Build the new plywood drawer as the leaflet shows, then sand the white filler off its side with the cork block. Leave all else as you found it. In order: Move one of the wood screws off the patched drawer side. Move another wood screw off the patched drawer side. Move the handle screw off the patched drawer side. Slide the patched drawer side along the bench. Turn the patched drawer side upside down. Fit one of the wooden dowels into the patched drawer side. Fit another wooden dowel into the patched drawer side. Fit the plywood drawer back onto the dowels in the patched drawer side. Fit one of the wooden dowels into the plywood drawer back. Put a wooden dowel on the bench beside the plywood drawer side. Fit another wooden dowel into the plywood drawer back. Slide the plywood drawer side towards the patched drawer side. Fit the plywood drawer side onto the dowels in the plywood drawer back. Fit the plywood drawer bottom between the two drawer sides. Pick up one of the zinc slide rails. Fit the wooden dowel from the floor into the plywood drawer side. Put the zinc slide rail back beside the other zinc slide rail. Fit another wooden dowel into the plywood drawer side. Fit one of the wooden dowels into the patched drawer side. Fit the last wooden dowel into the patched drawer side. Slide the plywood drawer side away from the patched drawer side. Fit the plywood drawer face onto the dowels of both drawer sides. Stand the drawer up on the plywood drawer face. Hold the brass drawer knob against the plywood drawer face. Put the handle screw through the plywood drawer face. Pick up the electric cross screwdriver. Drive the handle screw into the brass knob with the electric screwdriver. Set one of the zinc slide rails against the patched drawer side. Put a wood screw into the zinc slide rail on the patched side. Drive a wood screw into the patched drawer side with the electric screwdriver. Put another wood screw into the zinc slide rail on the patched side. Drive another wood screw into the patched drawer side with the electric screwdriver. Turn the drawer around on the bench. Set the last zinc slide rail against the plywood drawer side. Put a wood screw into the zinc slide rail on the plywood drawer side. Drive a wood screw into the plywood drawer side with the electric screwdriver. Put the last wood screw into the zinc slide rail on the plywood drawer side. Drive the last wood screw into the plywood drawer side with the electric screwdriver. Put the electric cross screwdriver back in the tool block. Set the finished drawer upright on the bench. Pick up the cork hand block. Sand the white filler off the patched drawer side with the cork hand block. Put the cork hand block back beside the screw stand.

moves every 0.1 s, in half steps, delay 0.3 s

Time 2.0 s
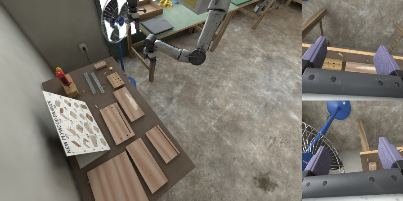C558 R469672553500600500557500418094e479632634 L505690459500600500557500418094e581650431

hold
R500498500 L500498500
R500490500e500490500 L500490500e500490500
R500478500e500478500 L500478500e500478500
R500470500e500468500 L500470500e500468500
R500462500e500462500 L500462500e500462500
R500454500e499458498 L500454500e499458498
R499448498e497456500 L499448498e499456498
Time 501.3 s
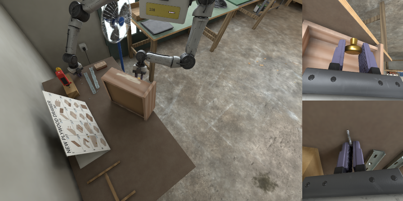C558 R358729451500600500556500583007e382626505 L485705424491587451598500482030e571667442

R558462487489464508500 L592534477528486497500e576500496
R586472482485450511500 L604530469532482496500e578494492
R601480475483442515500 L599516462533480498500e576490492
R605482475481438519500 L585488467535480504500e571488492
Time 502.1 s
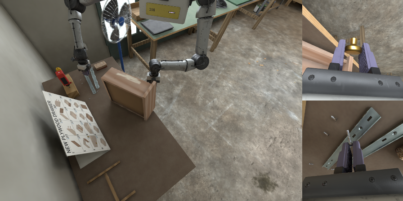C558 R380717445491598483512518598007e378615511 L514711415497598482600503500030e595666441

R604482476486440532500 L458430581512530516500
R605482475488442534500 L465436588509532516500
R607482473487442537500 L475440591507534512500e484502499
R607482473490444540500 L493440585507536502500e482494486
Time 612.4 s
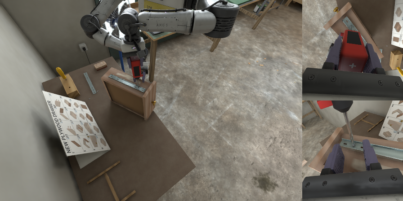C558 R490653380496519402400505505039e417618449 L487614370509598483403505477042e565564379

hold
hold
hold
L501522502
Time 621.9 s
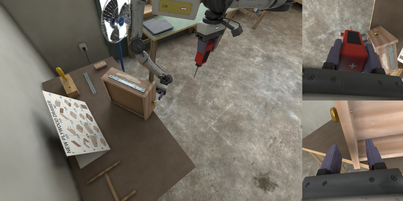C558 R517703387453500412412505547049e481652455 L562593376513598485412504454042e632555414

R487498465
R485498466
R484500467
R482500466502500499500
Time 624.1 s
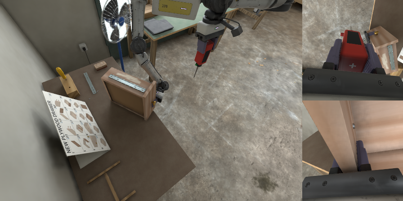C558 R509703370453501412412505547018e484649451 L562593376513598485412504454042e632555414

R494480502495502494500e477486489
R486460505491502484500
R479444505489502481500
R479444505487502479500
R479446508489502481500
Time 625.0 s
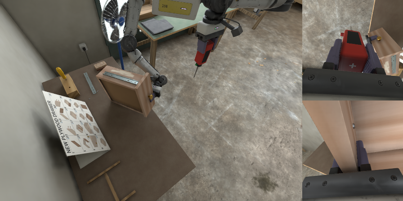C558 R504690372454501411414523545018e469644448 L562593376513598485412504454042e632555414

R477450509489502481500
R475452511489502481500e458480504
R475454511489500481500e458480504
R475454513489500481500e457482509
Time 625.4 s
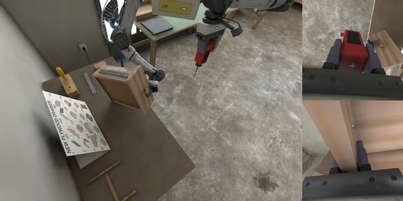C558 R499680375453501412418537544018e458640449 L562593376513598485412504454042e632555414

R473456515487500479500e457484512
R471456514487500479500
R469460512489500481500
R468460514487500479500
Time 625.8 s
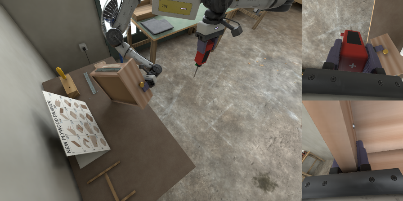C558 R493672378453501412423549541018e449636451 L562593376513598485412504454042e632555414

R469462515487498479500
R467464516489498478500
R465466516489498478500
R463470517487498479500
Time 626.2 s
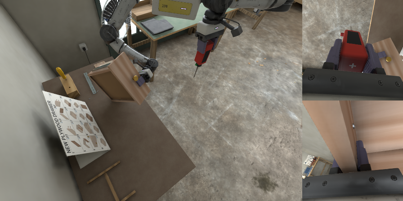C558 R485663382452500412432564537018e439633454 L562593376513598485412504454042e632555414

R464470519487498479500
R464472519489498478500
R461474518489498478500e460482530
R459480518489498481500e459480532
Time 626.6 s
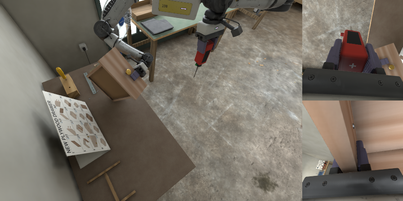C558 R478657386452500412441574533018e430631460 L562593376513598485412504454042e632555414

R459480518489498481500e462484536
R465476516490498483500e465484533
R474468512491496484500e470482527
R493458500496498491500e484482509
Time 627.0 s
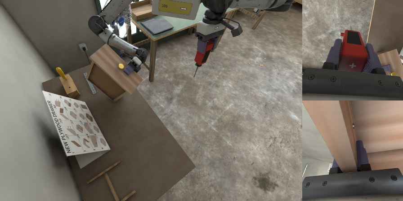C558 R468652392452501412454585526018e422628467 L562593376513598485412504454042e632555414

R512450486496500498500e502488486
R532452469489500498500e522498466
R545462460486502495500e537508456
R549472459487502492500e546512454
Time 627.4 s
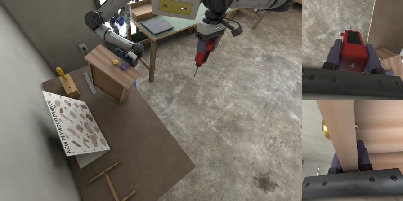C558 R464647394453504412467592522021e416625473 L562593376513598485412504453042e632555414

R553478461487500489500e548514457
R553484461487500489500e549516459
R553486461487502489500e552516459
R553492461488502487500e554518463
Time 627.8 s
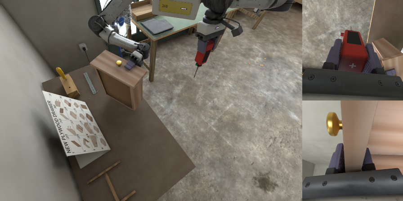C558 R474641387452502412480597513027e422627465 L562593376513598485412504453042e632555414

R550496461487500485500e554516468
R541498468489500488500
R528496477491500494500
R515494487
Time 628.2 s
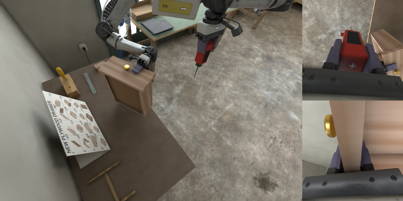C558 R486640379451502413495600505023e434631457 L562593376513598485412504454042e632555414

hold
hold
hold
R500492497498500507500
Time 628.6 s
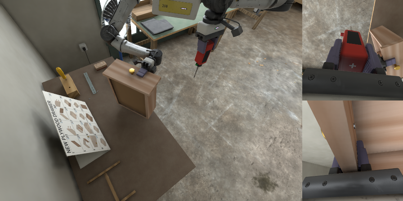C558 R491641375451502413503600500019e441634454 L562593376513598485412504453042e632555414

R509486488494500502500
R520480480492500496500
R535470470490500490500
R544466462488502487500
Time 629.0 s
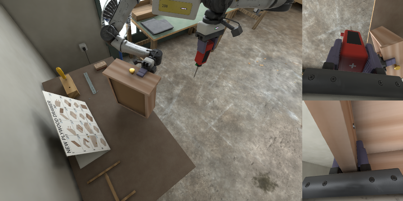C558 R491641375451502413503600500018e441634453 L562593376513598485412504454042e632555414

R551468458485502483500
R551474455484500482500e558494467
R551480455484500482500e560494471
R551486458484500482500e563496474
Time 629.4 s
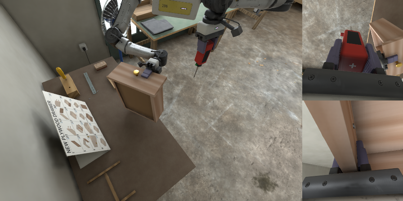C558 R499636369450502413516599493018e449635449 L562593376513598485412504453042e632555414

R550494461487500482500
R542500466488500484500
R528510477491500492500
R511520487495500496500
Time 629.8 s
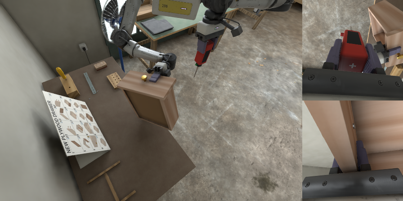C558 R510634360450501414532593482018e462635444 L562593376513598485412504454042e632555414

R493520500496500498500
R480512510492500496500
R466502518488500491500
R455500520486500488500
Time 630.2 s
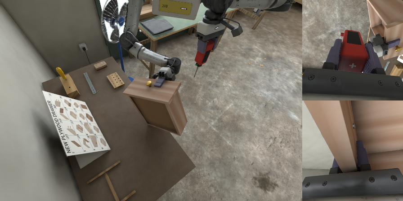C558 R515639356450502414539590480018e471636442 L562593376513598485412504454042e632555414

R451502524485502486500e451512524
R449504525485502486500e452510526
R451506524485502486500e454512529
R451508524485502486500e455514530
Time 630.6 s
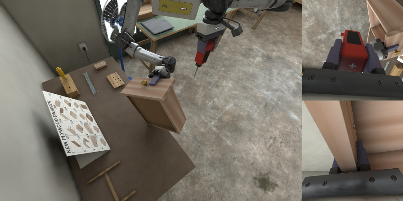C558 R508640360450502413546585476018e465639446 L562593376513598485412504454042e632555414

R451510524485502486500
R449510525485502486500
R451512524485502486500
R451514524485502486500
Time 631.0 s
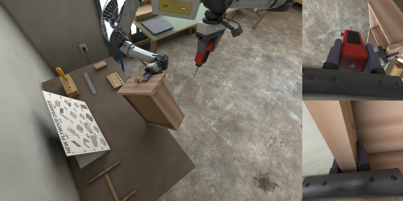C558 R499641365450502414554579471018e455642452 L562593376513598485412504454042e632555414

R451516524485502486500
R453518524485502486500e463506534
R453518524487502485500
R454520522488504487500
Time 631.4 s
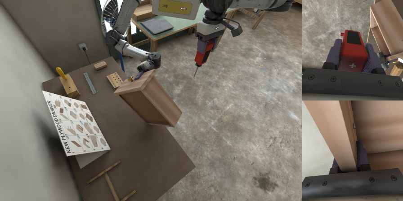C558 R488644372450502413564568465018e446645459 L562593376513598485412504454042e632555414

R454522522487504485500
R455524523487504485500
R457526522487502485500
R457526522488502487500
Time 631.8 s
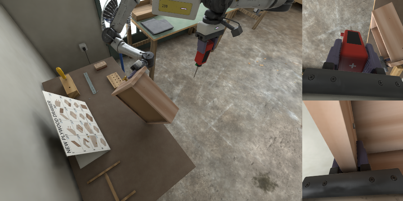C558 R479648377450502413571558461018e438646467 L562593376513598485412504454042e632555414

R458528521488504487500e476502535
R458528521488504487500e478502531
R458530521488504487500e482504533
R458532521488504487500e485504533
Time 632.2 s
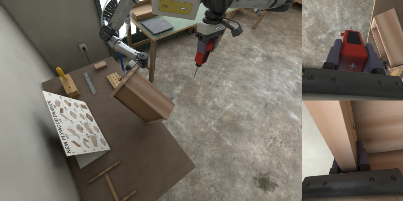C558 R470654383451501413577547457018e432648476 L562593376513598485412504454042e632555414

R460532520489504485500
R460532517489504485500
R463532517489504485500
R463532517489504485500
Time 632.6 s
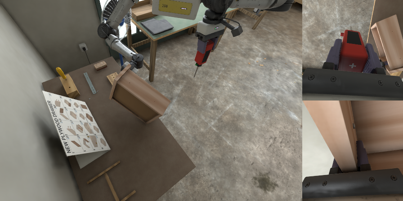C558 R462661388451501413582534454018e427648484 L562593376513598485412504454042e632555414

R466530515491504487500
R469528515489504488500
R474524512490504490500
R477520509491504492500e497502510
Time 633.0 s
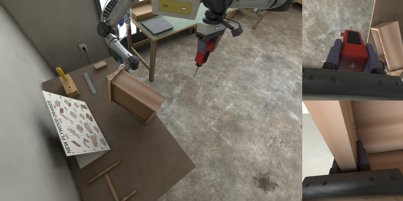C558 R454669392451501413585521452018e425648491 L562593376513598485412504453042e632555414

R482516506492504493500e496500505
R484514505494502495500
R485512506494502495500
R486512505494504495500
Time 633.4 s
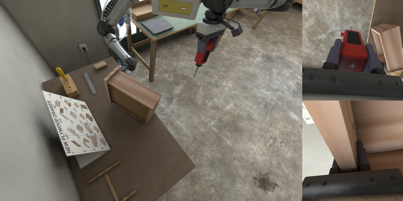C558 R449675395450501413586511451018e423649495 L562593376513598485412504453042e632555414

R486512505494502495500
R485512503494502495500
hold
R494498499
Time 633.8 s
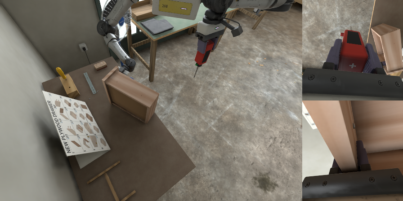C558 R447679396450501413587505450018e423649496 L562593376513598485412504454042e632555414

hold
hold
R496500498497504500522
hold
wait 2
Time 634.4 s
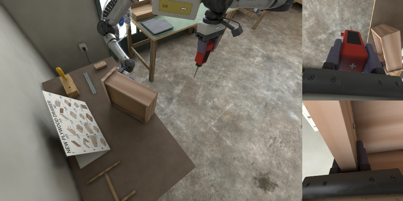C558 R446681397451501413587503451018e423650497 L562593376513598485412504454042e632555414

hold
R502504503500500500500
hold
hold
